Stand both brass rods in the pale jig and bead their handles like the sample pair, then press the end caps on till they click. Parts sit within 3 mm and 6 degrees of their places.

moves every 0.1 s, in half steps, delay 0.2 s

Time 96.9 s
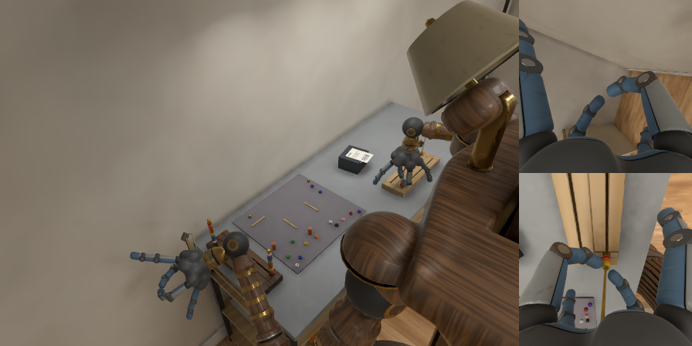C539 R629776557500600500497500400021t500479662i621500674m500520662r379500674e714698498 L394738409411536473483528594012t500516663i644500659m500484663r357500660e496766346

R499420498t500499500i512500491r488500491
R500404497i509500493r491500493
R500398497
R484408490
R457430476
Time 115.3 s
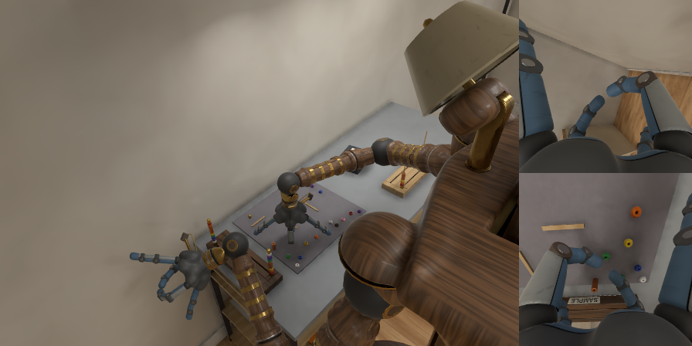C539 R501782493500600500491500400023t500479663i646500658m500521663r354500658e597715532 L393739408411536473483528594012t500516663i644500659m500484663r357500660e496766346

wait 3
R503510497e498498501
R503524497
R503536497
R503542497
R502536499501500502500
R502524499
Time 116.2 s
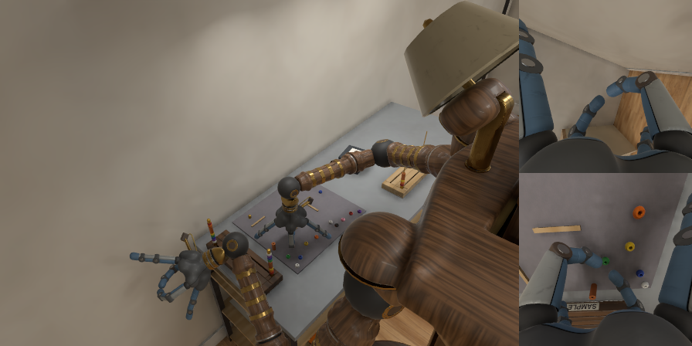C539 R501788492501600500491500400023t500479663i646500658m500521663r354500658e597716532 L393739408411536473483528594012t500516663i644500659m500484663r357500660e496766346

R502510499
hold
hold
Rt500505500m500495500
hold
Rt500505500
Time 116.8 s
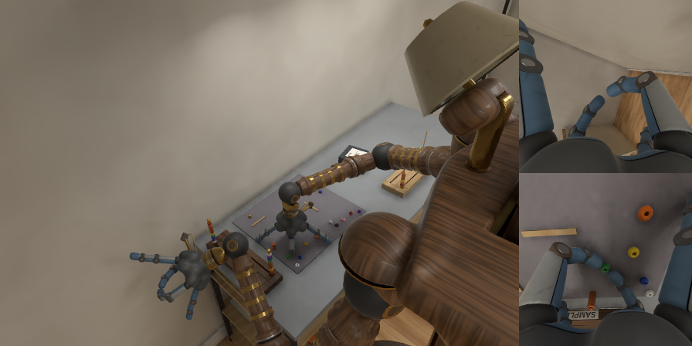C539 R501793492500600500491500400023t500479663i646500658m500521663r354500658e598719530 L393739408411536473483528594012t500516663i644500659m500484663r357500660e496766346

R503500500t500505500m500495500
Rt500501499m500498499
Rt500502498i496500503m500495497r504500504
Rt500504496i493500506m500492494r508500506
Ri492500506
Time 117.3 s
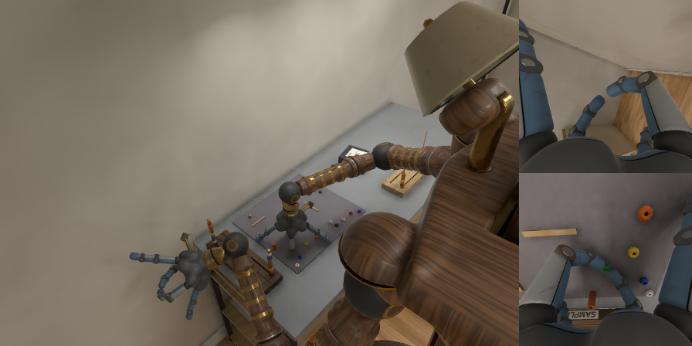C539 R501793492500600500491500400013t500484663i646500658m500517663r354500658e598719531 L393739408411536473483528594012t500516663i644500659m500484663r357500660e496766346

Rt500505497i492500506r508500506
Ri492500506r508500506
R502488499i492500506
R502470499i492500506r508500505
R508448504i492500505r508500505
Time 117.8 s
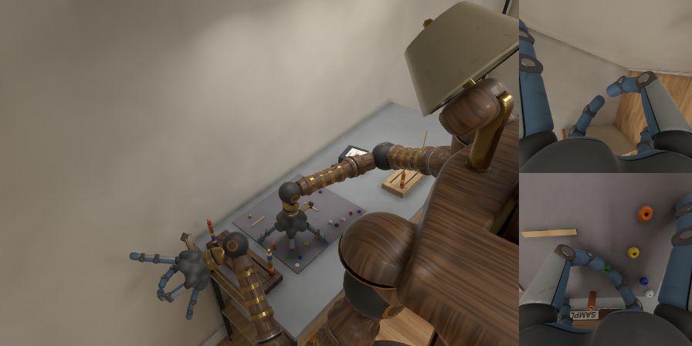C539 R501793492500600500491500400012t500485662i637500665m500516662r363500665e598719531 L393739408411536473483528594012t500516663i644500659m500484663r357500660e496766346

R520424509i492500505r508500505
R544424519i492500505r508500505
R569444534i491500505r509500505e565474530
R588464545i494500503r508500504e587480527
R594472550e596484523
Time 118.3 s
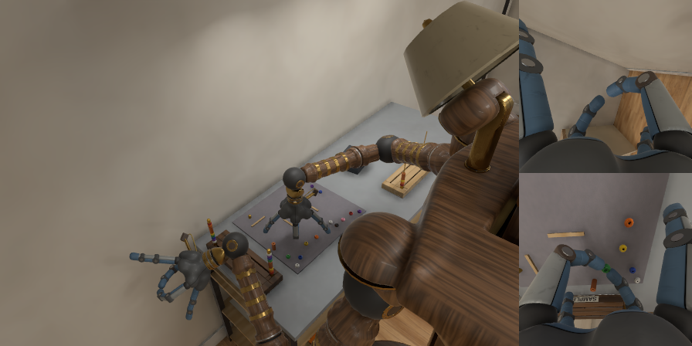C539 R508777495499600501491500400012t500485662i624500673m500516662r376500673e602713535 L393739408411536473483528594012t500516663i644500659m500484663r357500660e496766346

R595476547499498498500i497500501r504500502
R593476548
R593476548i497500501r502500501
R593478548
R593478548500498497500
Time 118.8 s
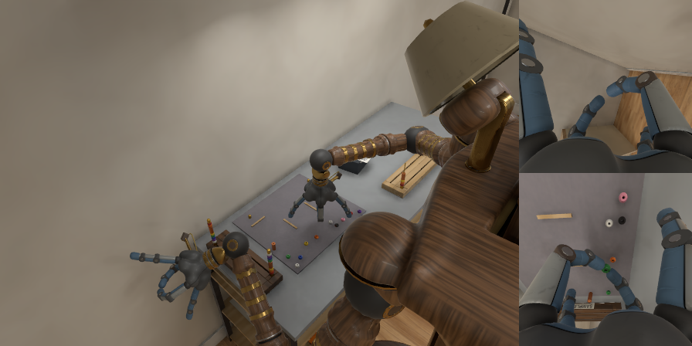C539 R533769509499600500492500400012t500485662i617500676m500516662r384500677e629709540 L393739409411536473483528594012t500516663i644500659m500484663r357500660e496766346

R593476548
R592474546e601468488
R592474544
R591476545499498498500
R591476545
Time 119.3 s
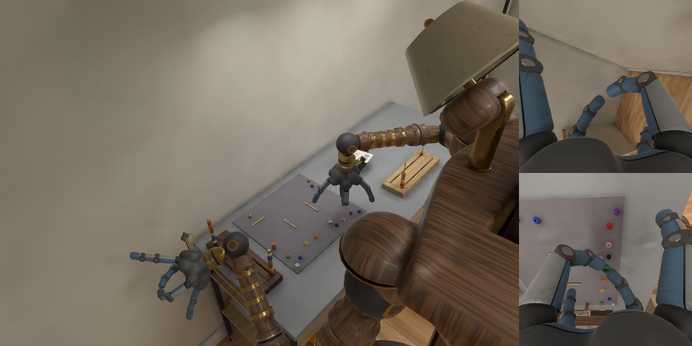C539 R559763522499600500493500400012t500485662i616500677m500516662r384500677e659703537 L393738409411536473483528594012t500516663i644500659m500484663r357500660e496766346

R592474546
R592474546
R591476545502500499500
R591476545502498499500
R591474545
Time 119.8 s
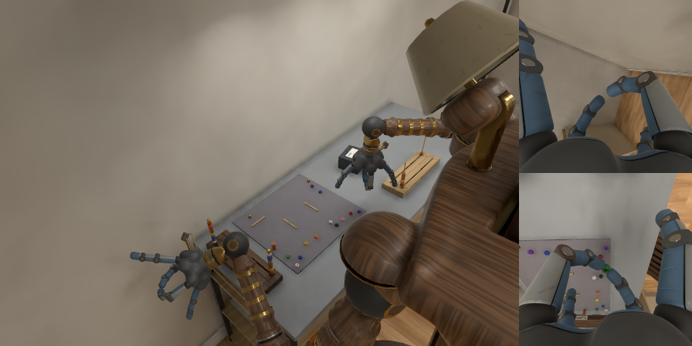C539 R584756535499600500494500400012t500485662i616500677m500516662r384500677e686695527 L394738409411536473483528594012t500516663i644500659m500484663r357500660e496766346

R591474545
R589476546e557468456
R589474546e553466457
R587474543
R584476540500498497500
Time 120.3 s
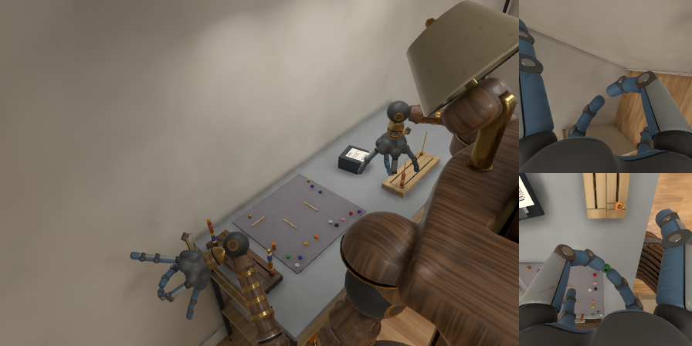C539 R610750548499600500495500400012t500485662i616500677m500516662r384500677e706688513 L394738409411536473483528594012t500516663i644500659m500484663r357500660e496766346

R572480534
R550486524
R527490511
R510494502
hold
